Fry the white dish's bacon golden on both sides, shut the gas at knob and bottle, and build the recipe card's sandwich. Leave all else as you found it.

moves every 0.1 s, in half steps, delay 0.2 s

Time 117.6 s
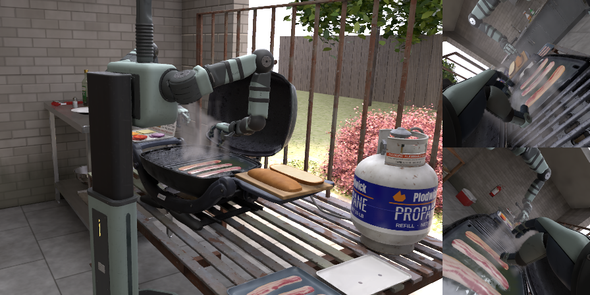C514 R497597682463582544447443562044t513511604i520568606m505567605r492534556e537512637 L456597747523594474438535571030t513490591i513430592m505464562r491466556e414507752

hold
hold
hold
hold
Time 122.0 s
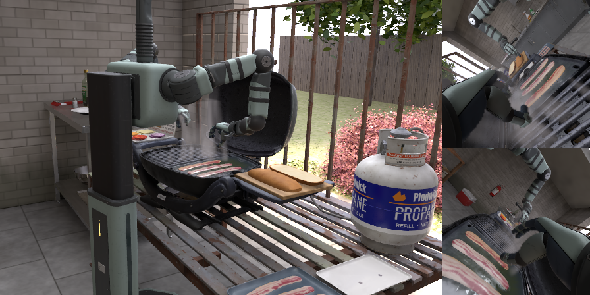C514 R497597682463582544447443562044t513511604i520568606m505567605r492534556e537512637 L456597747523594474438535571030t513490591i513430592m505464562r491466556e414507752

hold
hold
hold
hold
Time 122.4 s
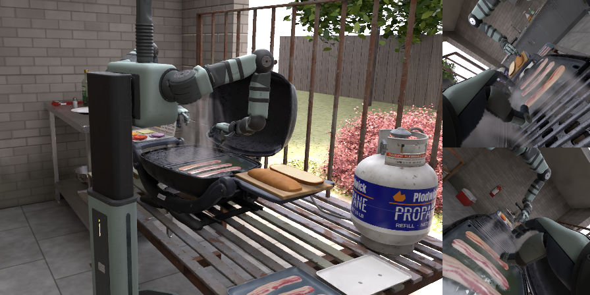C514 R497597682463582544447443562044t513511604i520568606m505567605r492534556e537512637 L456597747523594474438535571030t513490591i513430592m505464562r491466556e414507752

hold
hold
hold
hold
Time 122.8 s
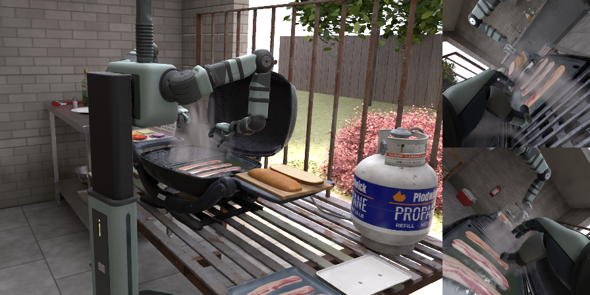C514 R497597682463582544447443562044t513511604i520568606m505567605r492534556e537512637 L456597747523594474438535571030t513490591i513430592m505464562r491466556e414507752

hold
hold
hold
hold
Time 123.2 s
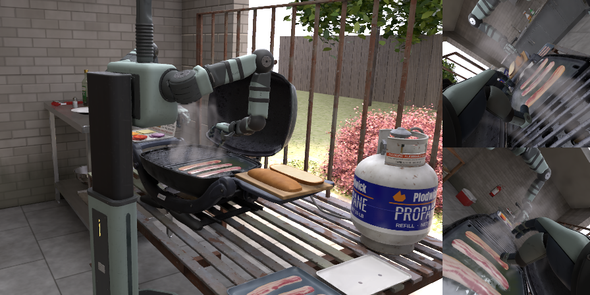C514 R497597682463582544447443562044t513511604i520568606m505567605r492534556e537512637 L456597747523594474438535571030t513490591i513430592m505464562r491466556e414507752

hold
hold
hold
hold
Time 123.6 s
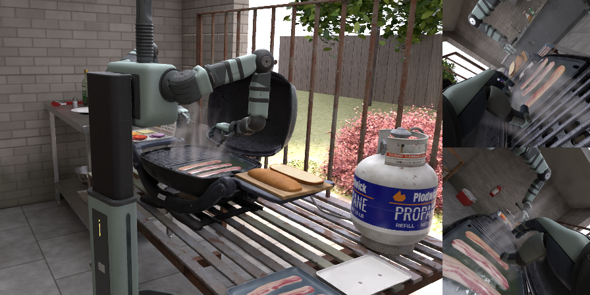C514 R497597682463582544447443562044t513511604i520568606m505567605r492534556e537512637 L456597747523594474438535571030t513490591i513430592m505464562r491466556e414507752

hold
hold
hold
hold
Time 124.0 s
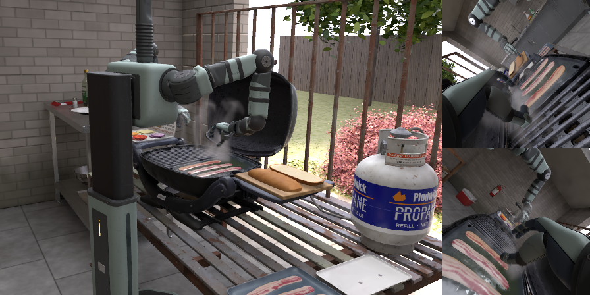C514 R497597682463582544447443562044t513511604i520568606m505567605r492534556e537512637 L456597747523594474438535571030t513490591i513430592m505464562r491466556e414507752

hold
hold
hold
hold
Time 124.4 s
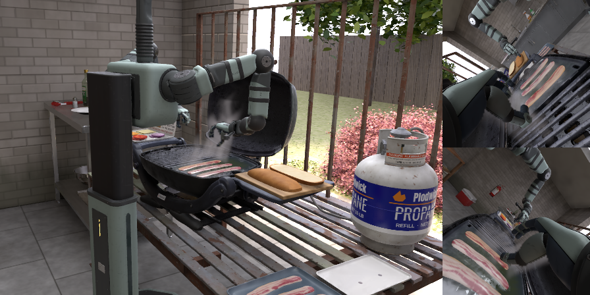C514 R497597682463582544447443562044t513511604i520568606m505567605r492534556e537512637 L456597747523594474438535571030t513490591i513430592m505464562r491466556e414507752

hold
hold
hold
hold
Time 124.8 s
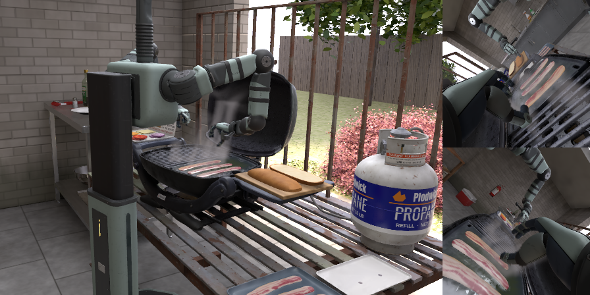C514 R497597682463582544447443562044t513511604i520568606m505567605r492534556e537512637 L456597747523594474438535571030t513490591i513430592m505464562r491466556e414507752

hold
hold
hold
hold
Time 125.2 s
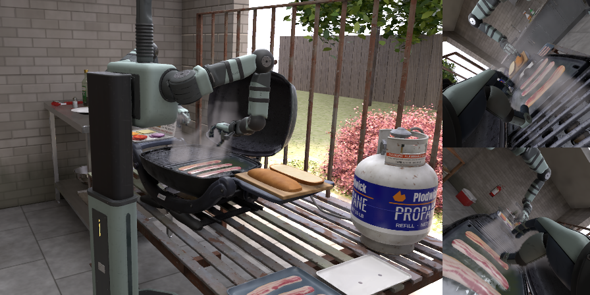C514 R497597682463582544447443562044t513511604i520568606m505567605r492534556e537512637 L456597747523594474438535571030t513490591i513430592m505464562r491466556e414507752

hold
hold
hold
hold
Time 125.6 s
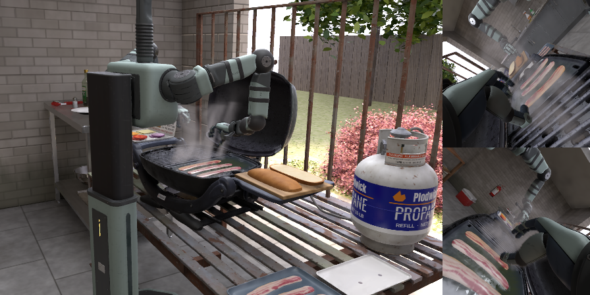C514 R497597682463582544447443562044t513511604i520568606m505567605r492534556e537512637 L456597747523594474438535571030t513490591i513430592m505464562r491466556e414507752

hold
hold
hold
hold
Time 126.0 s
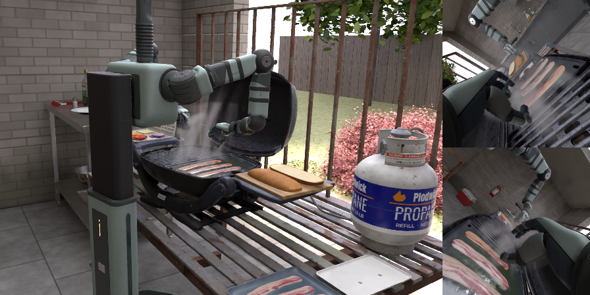C514 R497597682463582544447443562044t513511604i520568606m505567605r492534556e537512637 L456597747523594474438535571030t513490591i513430592m505464562r491466556e414507752

hold
hold
hold
hold
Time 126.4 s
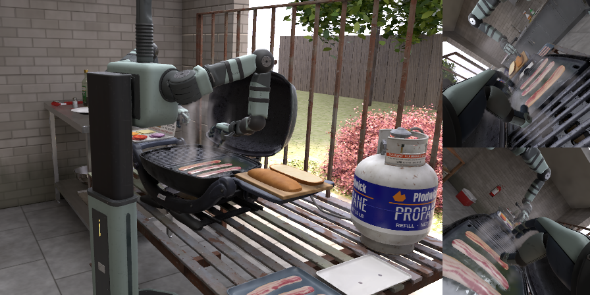C514 R497597682463582544447443562044t513511604i520568606m505567605r492534556e537512637 L456597747523594474438535571030t513490591i513430592m505464562r491466556e414507752

hold
hold
hold
hold
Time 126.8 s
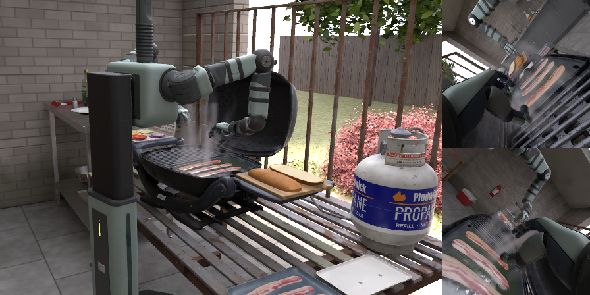C514 R497597682463582544447443562044t513511604i520568606m505567605r492534556e537512637 L456597747523594474438535571030t513490591i513430592m505464562r491466556e414507752

hold
hold
hold
hold
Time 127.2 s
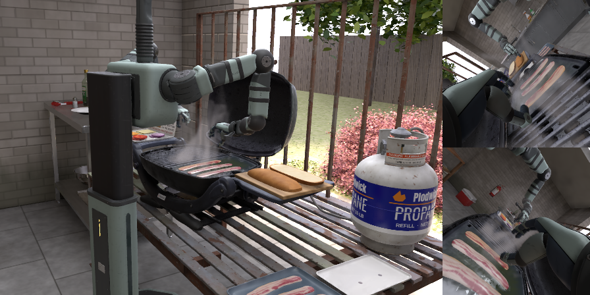C514 R497597682463582544447443562044t513511604i520568606m505567605r492534556e537512637 L456597747523594474438535571030t513490591i513430592m505464562r491466556e414507752

hold
hold
hold
hold
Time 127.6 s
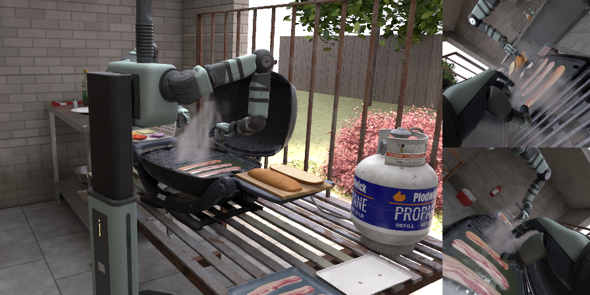C514 R497597682463582544447443562044t513511604i520568606m505567605r492534556e537512637 L456597747523594474438535571030t513490591i513430592m505464562r491466556e414507752

hold
hold
hold
hold
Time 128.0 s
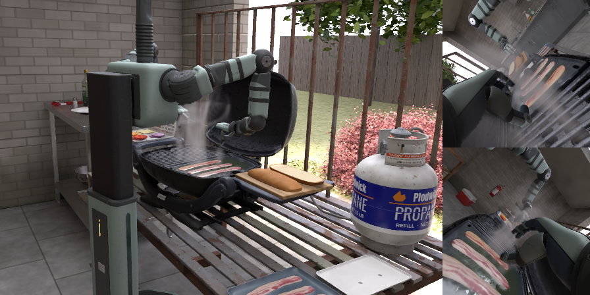C514 R497597682463582544447443562044t513511604i520568606m505567605r492534556e537512637 L456597747523594474438535571030t513490591i513430592m505464562r491466556e414507752

hold
hold
hold
hold
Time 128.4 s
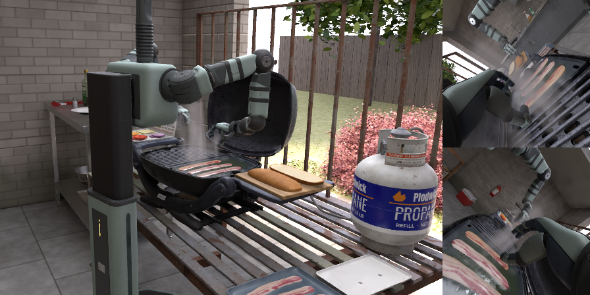C514 R497597682463582544447443562044t513511604i520568606m505567605r492534556e537512637 L456597747523594474438535571030t513490591i513430592m505464562r491466556e414507752

hold
hold
hold
hold
